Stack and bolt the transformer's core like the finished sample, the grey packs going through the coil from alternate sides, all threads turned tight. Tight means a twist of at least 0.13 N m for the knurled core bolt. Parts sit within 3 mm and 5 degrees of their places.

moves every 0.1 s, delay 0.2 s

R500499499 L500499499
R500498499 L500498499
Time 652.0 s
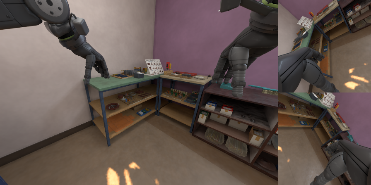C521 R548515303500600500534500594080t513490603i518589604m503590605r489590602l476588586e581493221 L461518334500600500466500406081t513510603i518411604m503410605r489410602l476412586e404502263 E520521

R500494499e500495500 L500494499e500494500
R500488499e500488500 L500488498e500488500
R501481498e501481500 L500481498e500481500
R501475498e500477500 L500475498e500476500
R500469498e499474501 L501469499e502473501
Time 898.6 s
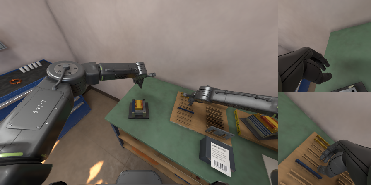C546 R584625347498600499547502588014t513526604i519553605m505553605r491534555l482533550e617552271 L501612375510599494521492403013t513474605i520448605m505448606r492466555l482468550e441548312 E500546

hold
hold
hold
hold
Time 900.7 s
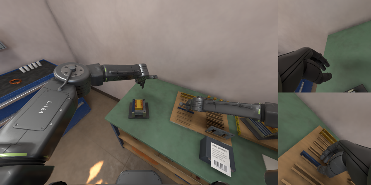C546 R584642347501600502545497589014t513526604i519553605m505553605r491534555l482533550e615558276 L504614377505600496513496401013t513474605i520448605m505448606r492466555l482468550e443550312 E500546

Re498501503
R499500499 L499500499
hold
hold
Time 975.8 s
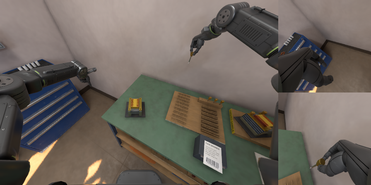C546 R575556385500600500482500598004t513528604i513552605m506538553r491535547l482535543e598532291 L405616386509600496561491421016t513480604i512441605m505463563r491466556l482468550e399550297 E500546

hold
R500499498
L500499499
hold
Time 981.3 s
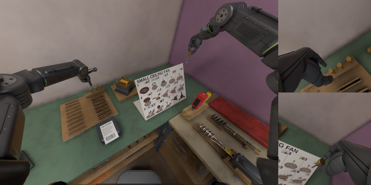C546 R573556386500600500479500598004t513528604i513552605m506538553r491535547l482535543e597533294 L406616387508600496561492421016t513480604i512441605m505463563r491466556l482468550e401550299 E500546

hold
hold
L497504501501502502500
L491510504502504504500
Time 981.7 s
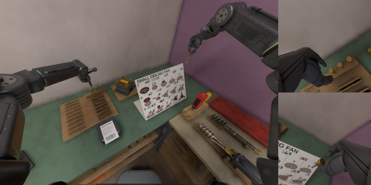C546 R573555386500600500479500598004t513528604i513552605m506538553r491535547l482535543e597533294 L406616387509600496561491421016t513481604i512441605m505463563r491466556l482468550e401550299 E500546

L485518507503506506500
L483525508504506507500
L487529506503505506500
L493530503
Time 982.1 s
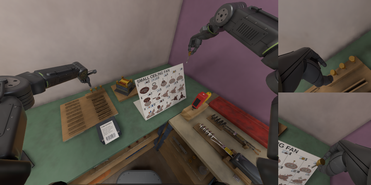C546 R573555386500600500479500598004t513528604i513552605m506538553r491535547l482535543e597533294 L402620389504600498557496418016t513480604i512441605m505463563r491466556l482468550e401552299 E500546

L498526501
L501521500
L501516499
L501513499
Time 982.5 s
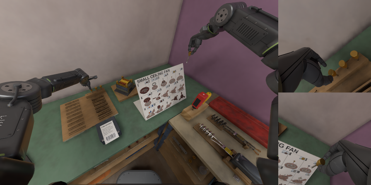C546 R573555386500600500479500598004t513528604i513552605m506538553r491535547l482535543e597533294 L399629390500600499554500416016t513480604i512441605m505463563r491466556l482468550e403558300 E500546

L501508500
hold
hold
hold
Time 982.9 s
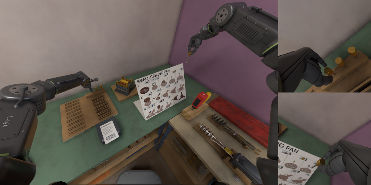C546 R573555386500600500479500598004t513528604i513552605m506538553r491535547l482535543e597533294 L399634390500600500555500416016t513480604i512441605m505463563r491466556l482468550e405561301 E500546

hold
hold
hold
L502500500
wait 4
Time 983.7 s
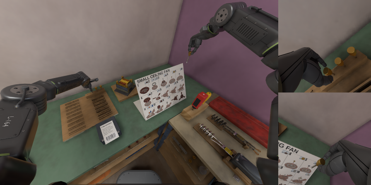C546 R573555386500600500479500598004t513528604i513552605m506538553r491535547l482535543e597533294 L399634390500600500555500416016t513480604i512441605m505463563r491466556l482468550e405562301 E500546

Lt500495500i500504500
hold
Li501505500
Lt500496500i501505500
Lt500496500
Lt500496500i500504500
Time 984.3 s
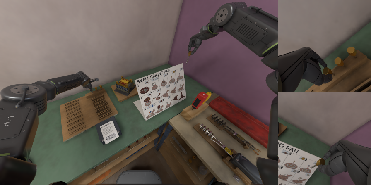C546 R573555386500600500479500598004t513528604i513552605m506538553r491535547l482535543e597533294 L399634390500600500555500416010t513476604i513444605m505463563r491466556l482468550e405562301 E500546

Lt500498499i500502499
Lt501494498i501507498m500500498r500500498l500499499
Lt501490497i502510497m500500497l501500498
Li501510497r500500497
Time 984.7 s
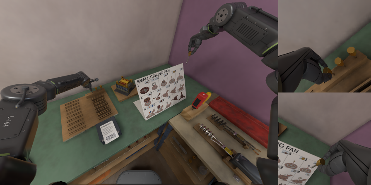C546 R573555386500600500479500598004t513528604i513552605m506538553r491535547l482535543e597533294 L399634390500600500555500416007t513474605i513447606m505463563r491466556l482468550e405562301 E500546

L501496499t501489497i501510497m500500497l501500498
L501490499i501511497r500500498l501500498
L501481499t501488497m500500497r500500498
L501472499t501488496i502511496r500500498l500500498e493482497
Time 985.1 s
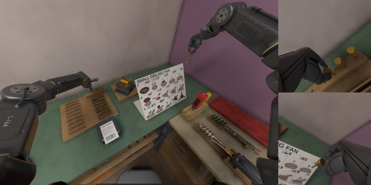C546 R573555386500600500479500598004t513528604i513552605m506538553r491535547l482535543e597533294 L399633390500600500555500416005t513473604i513448605m505463559r492466553l483467548e405561301 E500546

L507464499500501500500m500500497r500500498l500500498
L517457497500503501500i502512496r500500498
L531453495499505501500t501488496m500500498r500500498l500499498
L542452493498507502500t501487496i502513496m500500498r500499498
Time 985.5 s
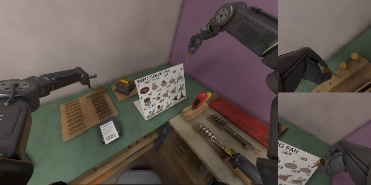C546 R573555386500600500479500598004t513528604i513552605m506538553r491535547l482535543e597533294 L400626390500600500554500416005t513473604i513448605m505463556r492467551l482467546e403556300 E500546

L550456493498508502500t501486496i502514495m500500498
L555461492498509502500m500499498l500499499e506475501
L554470492498509501500r500499499e509478503
L550479492499508501500
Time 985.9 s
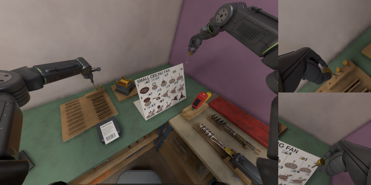C546 R573555386500600500479500598004t513528604i513552605m506538553r491535547l482535543e597533294 L411610388498600499549500413005t513473604i514448605m505463554r492466548l482466544e401547299 E500546

L541487494499507501500
L531492495499505500500
L520496497499504500500
Lt502486495r499499499l500499500
